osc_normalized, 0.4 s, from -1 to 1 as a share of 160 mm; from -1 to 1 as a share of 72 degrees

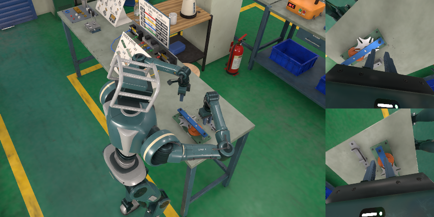R 459 -109 182, 0 0 -100, -98 20 0, 24. L 459 134 182, -1 1 -100, 72 69 0, 25. Base. Camera -381 -817 1467, 40 54 -74, 82 -58 1

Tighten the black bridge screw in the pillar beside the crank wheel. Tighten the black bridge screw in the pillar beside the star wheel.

done
